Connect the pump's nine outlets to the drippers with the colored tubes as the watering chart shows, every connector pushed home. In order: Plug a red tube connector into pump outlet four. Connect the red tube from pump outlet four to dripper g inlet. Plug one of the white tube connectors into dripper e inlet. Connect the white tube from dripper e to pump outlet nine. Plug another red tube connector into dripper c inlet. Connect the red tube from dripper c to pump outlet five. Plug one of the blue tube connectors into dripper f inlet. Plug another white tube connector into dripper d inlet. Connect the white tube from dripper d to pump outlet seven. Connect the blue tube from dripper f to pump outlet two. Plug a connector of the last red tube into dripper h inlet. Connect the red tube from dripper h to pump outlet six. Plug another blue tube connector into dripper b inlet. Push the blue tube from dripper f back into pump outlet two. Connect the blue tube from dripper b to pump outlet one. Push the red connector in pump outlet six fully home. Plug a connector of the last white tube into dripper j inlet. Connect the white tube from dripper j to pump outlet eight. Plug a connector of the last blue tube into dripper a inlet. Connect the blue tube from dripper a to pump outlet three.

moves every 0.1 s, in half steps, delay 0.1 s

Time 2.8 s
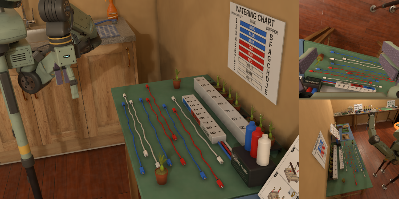C526 R432598487500600500454500589120e434578567

hold
R500494500
R500480500e500482500
R500464500e500464500
R500458500e500456500
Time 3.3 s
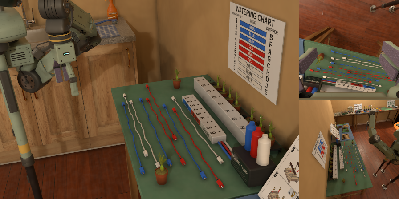C526 R432595487500600500454500589120e434577566

R500462500e502460502
R500474500e502470502
hold
hold
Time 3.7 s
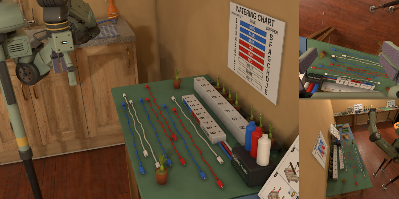C526 R432588487500600500454500589120e434568567

hold
hold
hold
B500499500
B500496499
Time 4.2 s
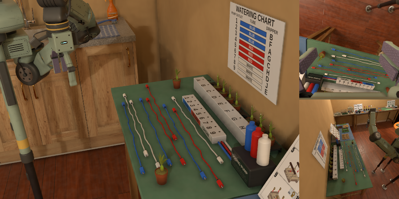C526 R432588487500600500454500589120e434569567

B500490499
B501484498
B501479497
B501474496
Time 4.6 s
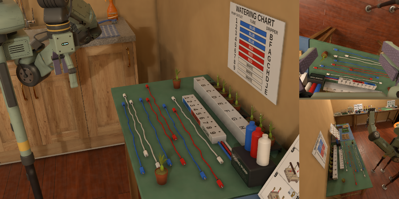C526 R434588482500600500454500589120e436568563

B501469496
B501466495
B502463494
B502460494
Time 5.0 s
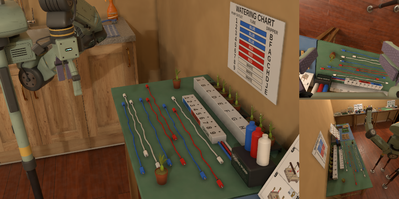C526 R439588468500600500455500589120e442568550

B502459494
B501458494
B501458494
B501460495
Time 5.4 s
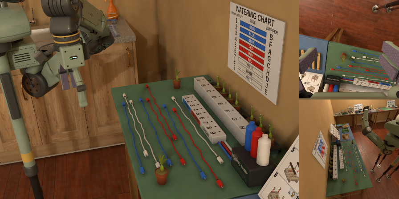C526 R445588453500600500457500590120e451568532

B502461495
B502464495
B501468495
B501471495
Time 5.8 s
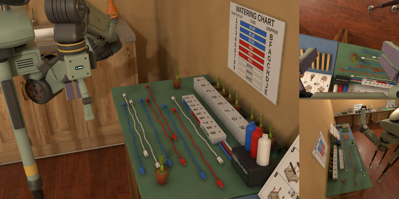C526 R453588434500600500458500591120e458568516

B501475496
B501480497
B501486498
B500492499
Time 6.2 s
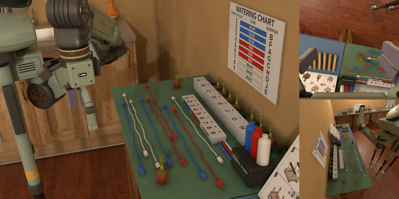C526 R456588423500600500459500591120e463568504

hold
hold
hold
hold
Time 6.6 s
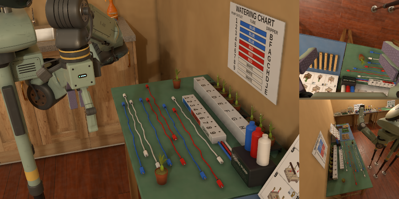C526 R456588422500600500460500591120e464568502

hold
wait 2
E512501
E537503
E565506
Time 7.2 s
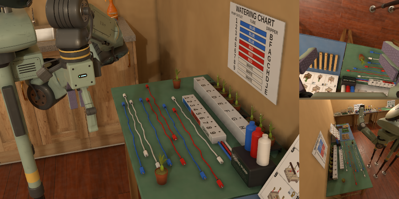C526 R456588422500600500460500591120e464568502

E582507
E577506
E553504
hold
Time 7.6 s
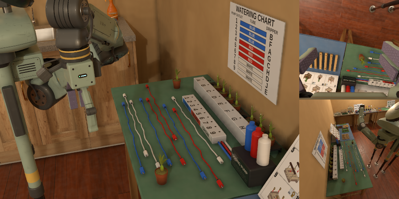C526 R456588422500600500460500591120e464568502

hold
hold
hold
hold
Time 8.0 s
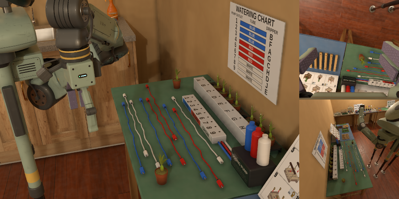C526 R456588422500600500460500591120e464568502

hold
R507514524496488499460
R517530548492476498460
R525540570495470497460
R528546581501466496460
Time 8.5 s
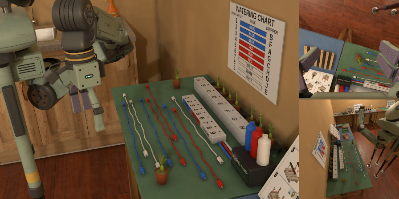C526 R459592429502600496449504586109e468569510

R532550586507466495460
R533552588511466494460
R533552588513466495460
R535552589513466495460
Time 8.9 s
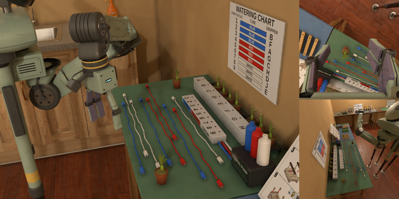C526 R465603448507600502429503571073e473571529

R537550587514468493460
R537548589516468493462
R537546591515468495500
R535542591511468496500
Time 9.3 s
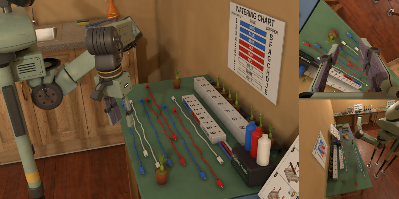C526 R472613465509599513416501554041e474572545

R534540595511470496500
R529536598509472498500
R525532599507474497500
R523528599504478499500
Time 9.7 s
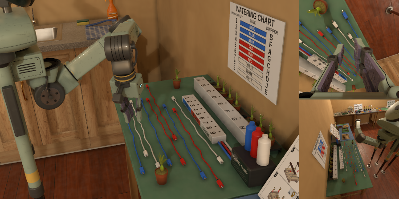C526 R480623488508597522405500531021e472574562

R518526602504480499500
R516524603502480500500
R512520602502482500500
R509520606500484500500
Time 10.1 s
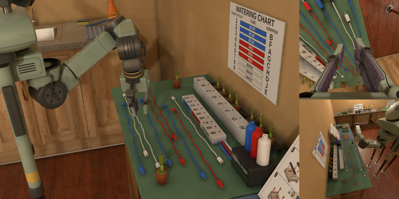C526 R483628510505597525401500516021e465578581

R508520604500484500500
R507520606500484500500
R504518603500486500500e426514571
R503518605500486500500e413500566
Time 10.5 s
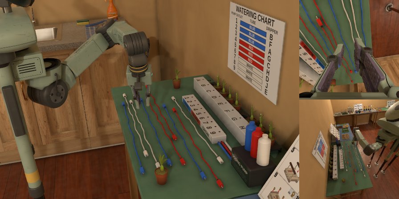C526 R485633533502597524400501505021e452585599

R501518604498488500500e417510559
R503518607498488502500e419520555
R501518604498488502500e414502542
R501518604498486500500e414498533
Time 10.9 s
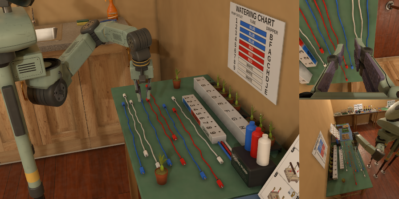C526 R485636553499597523400500496021e434587613

R499518604498486500500
R499522604498488500500
R502522602498490500500
R501522604498488500500e432498513
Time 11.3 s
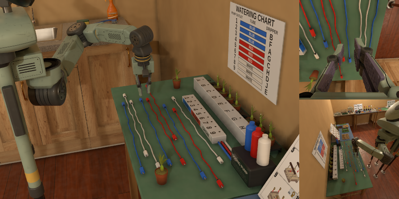C526 R485641579497598520401500485021e417590620

R500522602498488500500e438488506
R497522604498490500500
R499524598495490497500
R500524590495492497500
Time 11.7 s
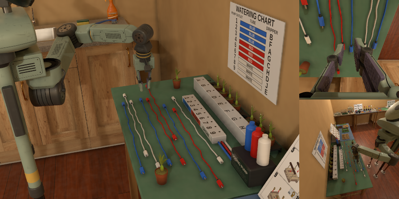C526 R484646601495598517403499477021e404592622

R501526578493494496500
R500524559491496496500
R500516533
hold
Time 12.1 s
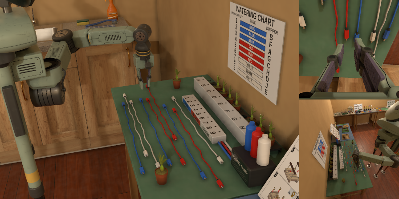C526 R484651616497599510404500473021e397599624

R500500500
hold
R502504498
R507522487496504499500
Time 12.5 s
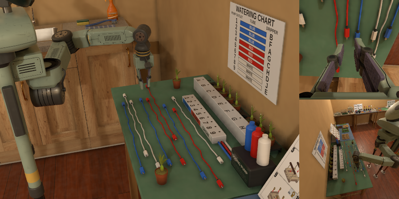C526 R484652617498599510404500473021e397599625

R513542476492508498500
R513550474490508498500
R511548476490508498500
R507540485
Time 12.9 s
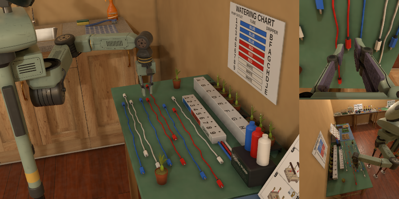C526 R486660612499600505402500478021e398604625

R503534495
R500528500
R500522500
R500516500
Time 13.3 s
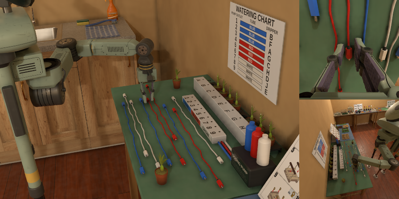C526 R487667611499600503402500479021e399609626

R500512500
hold
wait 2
R500506500
R500510500
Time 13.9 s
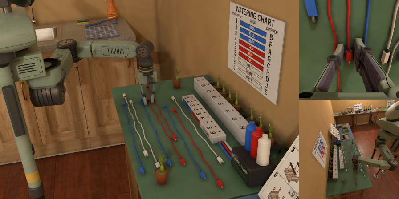C526 R487669611499600503402500479021e399610626

hold
hold
R500508500500500500478
R500504500
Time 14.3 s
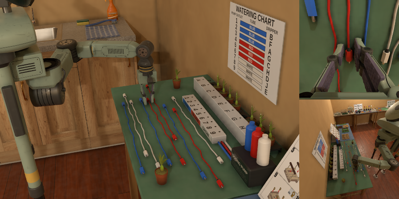C526 R487670611499600503402500479021e399610626

hold
hold
hold
hold
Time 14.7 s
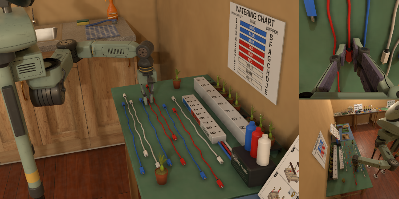C526 R487670611499600503402500479013e399610626

hold
R495484497489504494500
R487464493474510489500
R472446486466510487500
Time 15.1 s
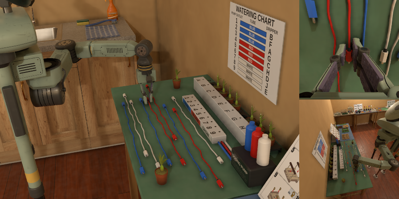C526 R486667610502600497402501482013e397611626

R461436480463506490500
R455430472462502496500
R451424468462500498500
R451418461461498500500
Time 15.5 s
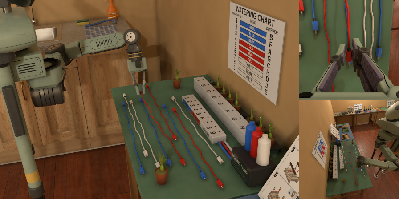C526 R479655606508596474401504484013e386614626

R450414455461496502500
R459412451463494503500
R466410448461492500500
R473406441461488500500
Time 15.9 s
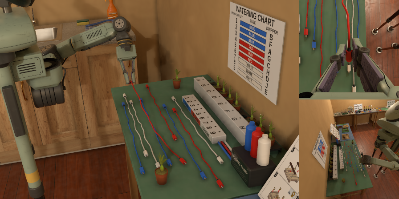C526 R468634596511584447402499480013e378615625

R484408440464486499500
R497408436464484497500
R509412435466482497500e488496498
R524416433466480495500e492492498
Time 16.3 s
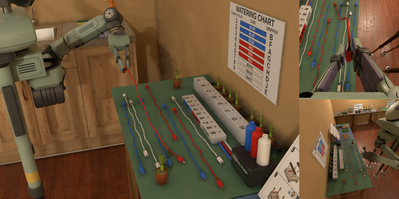C526 R466615583519567429405495470013e374615624

R536422434469478492500e496494499
R550432437471474490500
R562440437473472491500
R573452443476472489500
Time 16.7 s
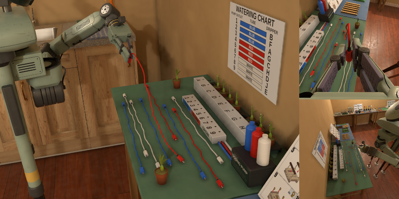C526 R474599569536550421411492455013e374613623

R582466447477470485500e514496503
R589482453479468483500
R593496462480468486500
R598514471483468484500
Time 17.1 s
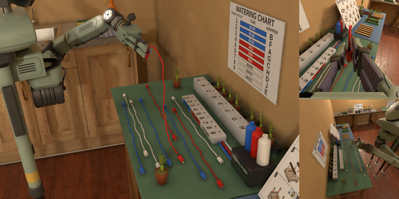C526 R490593559554535423420492440013e378611624

R600532478485466485500
R597550487484466487500
R586564497486466487500
R576576507490466488500
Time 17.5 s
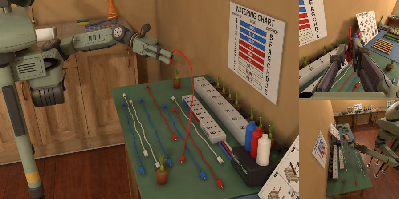C526 R513600554575518437437491423013e384608625

R564586515490468490500
R551592522491470492500
R543600527493468494500e547438489
R534604533495464495500
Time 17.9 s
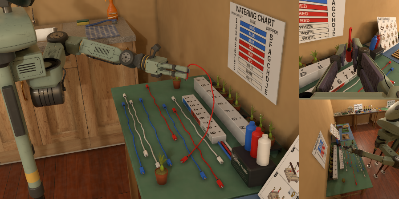C526 R526618558589508454455489411013e390600624

R525602538499462496500
R516594540500462498500
R513582535504462501500
R508568530506462501500
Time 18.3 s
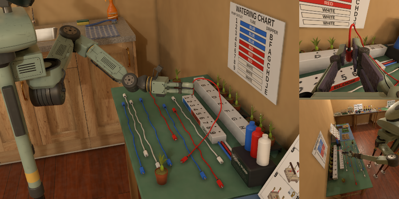C526 R531637565597504476477488404013e403594623

R507556526508460502500
R506542520510462502500
R509532514512464502500
R516524511511468504500
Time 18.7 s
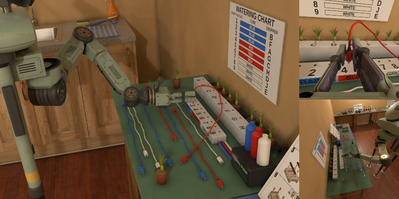C526 R533649571600505507507494400013e417597622

R527520509509474504500
R535516509506486501500e550512484
R537514508
R525508505
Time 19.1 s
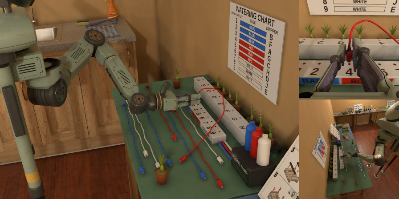C526 R539653574597506522522500402013e430600618

hold
hold
hold
R502506498
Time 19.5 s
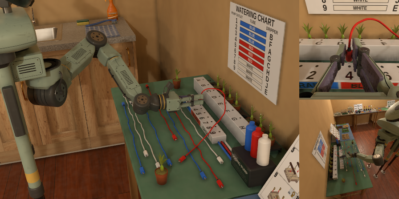C526 R541654574597506522522500402013e432601618

R503514496
R502518498
R500518500
R500518500
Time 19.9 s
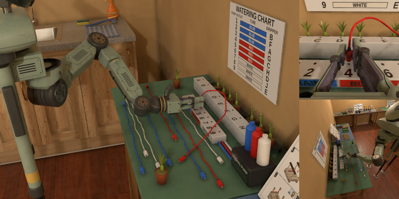C526 R542657574597506522522500402013e433603618

R500520498
R500526500
R500530500
R500526500
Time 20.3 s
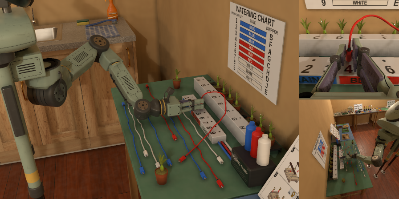C526 R542660574597504522522500402013e434606618

hold
hold
R500508500
R502496500
R500494500
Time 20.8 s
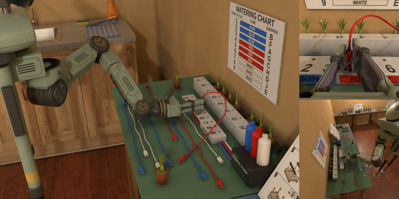C526 R542660574597504522522500402013e434607618

hold
hold
R500496500500500500514
R500500500500500500511
